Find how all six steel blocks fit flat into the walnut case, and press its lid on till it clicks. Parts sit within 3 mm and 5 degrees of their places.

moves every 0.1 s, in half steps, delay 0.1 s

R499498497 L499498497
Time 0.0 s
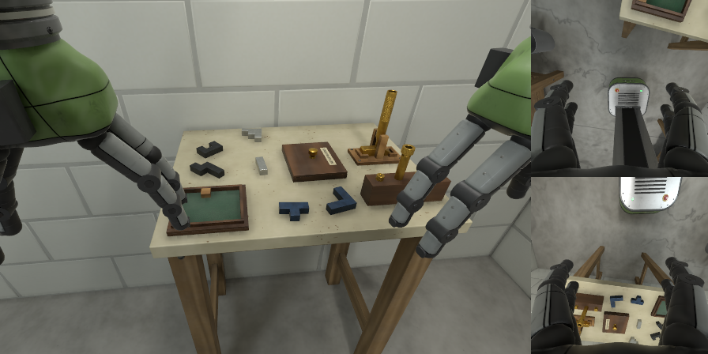C535 R551545300500600500404500471126t518426647i518574647m482574647r482426647e563509228 L461545297500600500596500529126t518574647i518426647m482426647r482574647e467510225

hold
hold
R501500498 L501500498
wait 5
L499498497500496500500t500499500i500501500m500501500r500499500
L499498497500472500500t500494500i500506500m500506500r500494500
L501498498500452500500t500488500i500512500m500512500r500488500e500496500
L501500498500462500500t500489500i500512500m500512500r500488500
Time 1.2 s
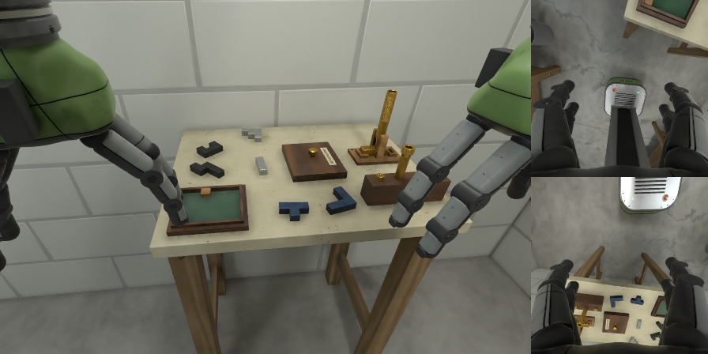C535 R551545300500600500404500471126t518426647i518574647m482574647r482426647e563509228 L461545297500600500591500542124t518570647i518430647m482430647r482570647e467510225

Lt500491500i500511500m500511500r500489500
Lt500494500i500511500m500511500r500489500
Lt500495500i500511500m500511500r500489500
L499498497t500495500i500511500m500511500r500489500
